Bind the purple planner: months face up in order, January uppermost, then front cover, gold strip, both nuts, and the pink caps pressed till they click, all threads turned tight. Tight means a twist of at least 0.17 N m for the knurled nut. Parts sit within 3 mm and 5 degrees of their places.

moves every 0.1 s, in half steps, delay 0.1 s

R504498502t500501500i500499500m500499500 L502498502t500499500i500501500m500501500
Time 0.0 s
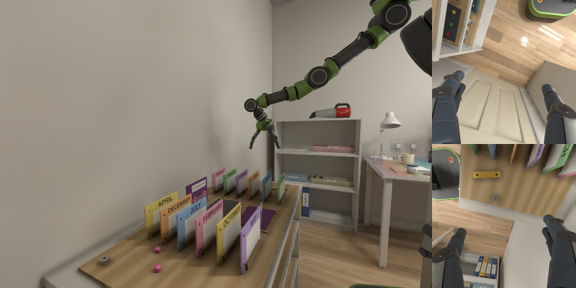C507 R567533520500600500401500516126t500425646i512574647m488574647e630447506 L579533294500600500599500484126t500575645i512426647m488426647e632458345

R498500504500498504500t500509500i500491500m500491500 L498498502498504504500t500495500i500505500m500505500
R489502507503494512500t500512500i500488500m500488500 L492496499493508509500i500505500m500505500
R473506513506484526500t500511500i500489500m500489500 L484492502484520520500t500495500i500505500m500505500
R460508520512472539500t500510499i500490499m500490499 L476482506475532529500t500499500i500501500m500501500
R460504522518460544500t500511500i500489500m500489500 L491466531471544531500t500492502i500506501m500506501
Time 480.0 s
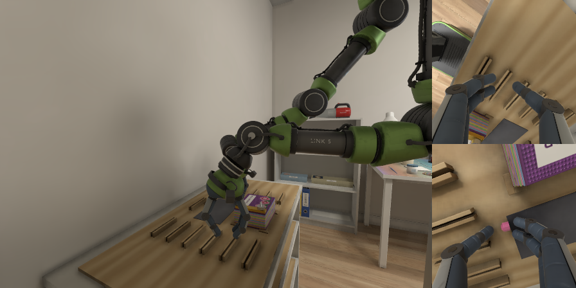C507 R524579456495600495433493426031t500474645i512524647m488521646e592482442 L506563364500600500400500499028t500523646i512478647m488478647e607503339

Rt500498500
Rt500499500
hold
Rt500500501
Rt500501501
Rt500502501
Rt500502501
Rt500502501
Rt500502500
Rt500503500
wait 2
R501500497500496500500t500503499
R498500496500490500500
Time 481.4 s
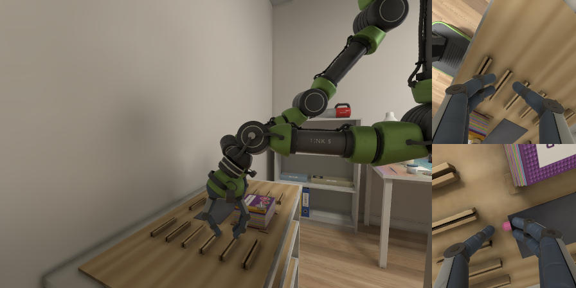C507 R524579456496600495433494426029t500475646i512522647m488521646e592482442 L506563364500600500400500499028t500523646i512478647m488478647e607503339

R496498495500482500500t500503499
R495496494500478500500t500502500
R496496491500482500500t500501500
R495496489500488500500t500499500
R495496489
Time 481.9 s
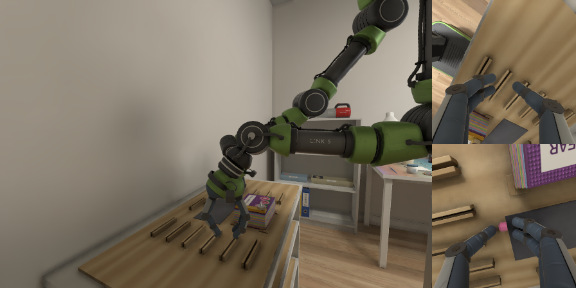C507 R523579455497600495443494418026t500478645i512522647m488521646e592483441 L506563364501600500400501499028t500523646i512478647m488478647e607503339

R495498489
R498498490
R498498490
R498496490
R498496490
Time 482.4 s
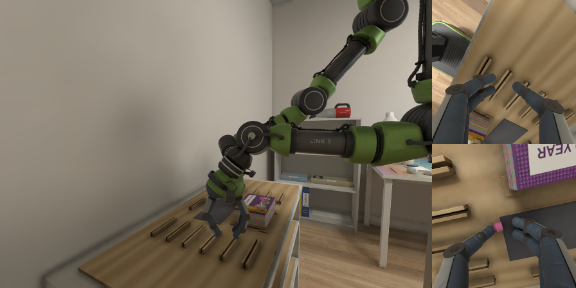C507 R522579452497600495444494418029t500476645i512522647m488521646e590481440 L506563364501600500400501499028t500523646i512478647m488478647e607503339

R498496490
R498496490
R498492490t500504500
R498488492t500502500i500499500
R500480496t500507498i500495498m500496499
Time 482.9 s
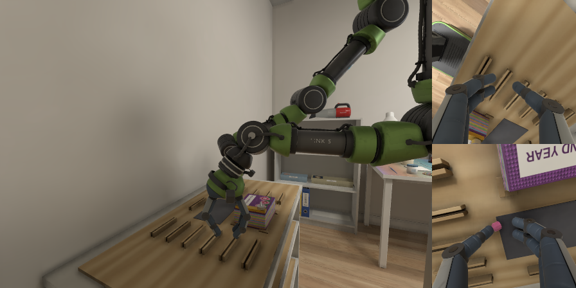C507 R521577451497600495444494418030t500474646i512522647m488521646e589480439 L506563364500600500400500499028t500523646i512478647m488478647e607503339

R504476498500498500500t500506498
R503478501501490502500t500505499i500495499m500495499
R505484502503480501500t500504499i500496499m500496499
R505490502504468500500t500499501i500502501m500502501
R505492502504460498500
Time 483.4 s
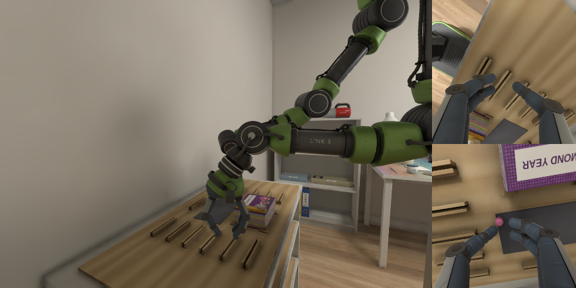C507 R521574451497600496450495414017t500482644i512516645m488516645e593484438 L506563364501600500400501499028t500523646i512478647m488478647e607503339

R505492502504454498500i500504501
R506494504504452498500
R506494504504452500500
R506494504504454500500
R506492504504458500500
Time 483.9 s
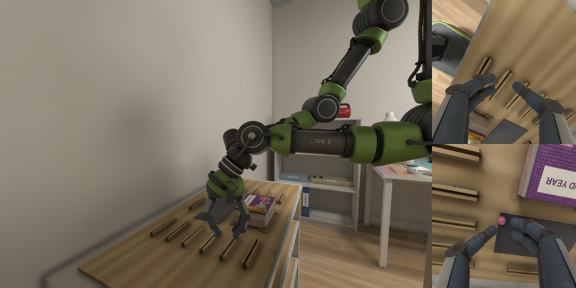C507 R521572451499600498482498402023t500479645i512520646m488519647e600488437 L506563364501600500400501499028t500523646i512478647m488478647e607503339

R505494502504464500500
R504496500504476498500
R502498499502486499500
hold
hold
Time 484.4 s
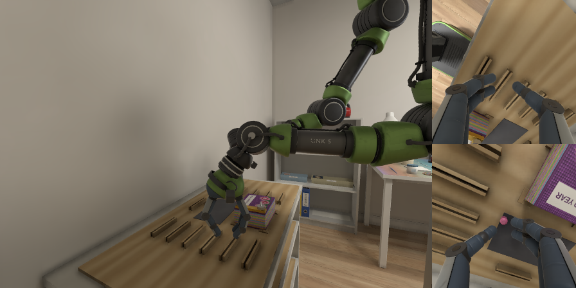C507 R522572451500600500503500400023t500479645i512520646m488520647e605491437 L506563364500600500400500499028t500523646i512478647m488478647e607503339

hold
R503498501
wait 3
R503506503 L517494499500502500500t500503500i500497500m500497500
R504516505 L539488498500504500500
R503526507 L575478496500508500500i500497500
R504530505 L603472495501510502500
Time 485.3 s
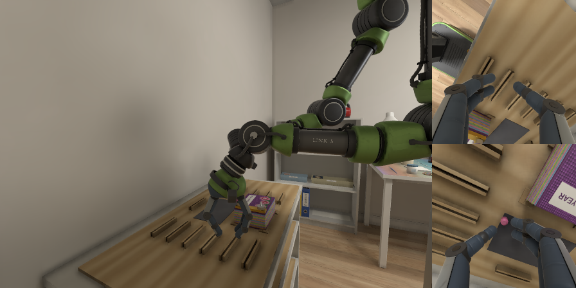C507 R522573452500600500503500400023t500479645i512520646m488520647e605491437 L508563364501600500400501500032t500525646i512476647m488476647e609503338

R503528503 L614468494501512502500
R503522501t500503500i500497500m500496500 L603472495502512499500
R503514501t500504500i500496500m500495500 L571480496
R501510502i500496500m500495500 L539490498
Rt500504500i500496500m500495500 L515496500500502500500
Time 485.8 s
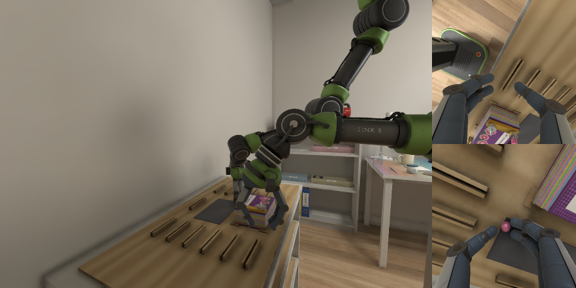C507 R522578453500600500503500400019t500481645i512518646m488517647e602490437 L529557363500600500400500508034t500526646i512475647m488475647e627498331

Rt500504500i500496500m500495500
Rt500504500i500496500
Rt500501500i500499500m500499500
Rt500503499i500497499m500497499
Rt500506497i500495498m500495498 L503498501
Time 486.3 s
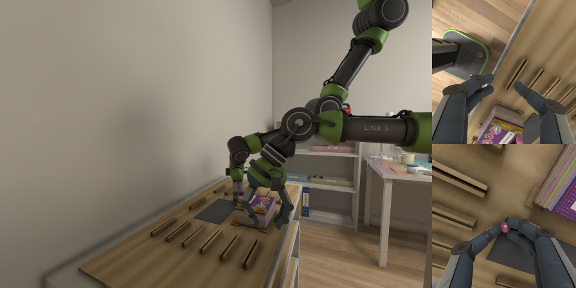C507 R522579453500600500503500400009t500486645i512513646m488512647e602490437 L531557363500600500400500509034t500526646i512475647m488475647e629498330

Rt500508497i500494498m500494498
R502496499t500505498i500496498
R502484499i500496499
R504466498i500495498
R505436491500494500500
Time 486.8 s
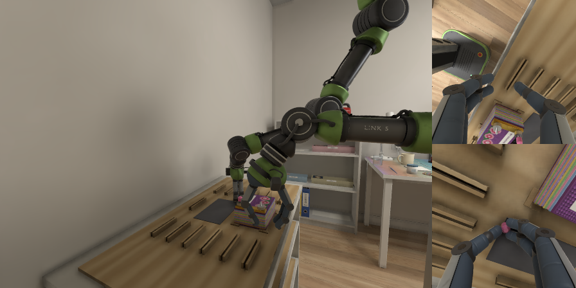C507 R522579453500600500503500400005t500488644i512512646m488509646e602490437 L531557363500600500400500509034t500526646i512475647m488475647e629498330

R507414481500486500500t500505498
R511420466500472500500
R514442454500462500500i500494498
R516468444500456500500
R516478440500454500500
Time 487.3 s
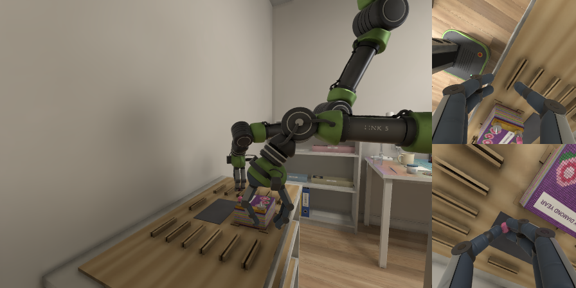C507 R523564448500600500516500401005t500489644i512512646m488509646e611495436 L531557363500600500400500509034t500526646i512475647m488475647e629498330

R516484440500452500500
R516484440500452500500
R517486442500452500500
R515484442498454501500
R517486442498454501500
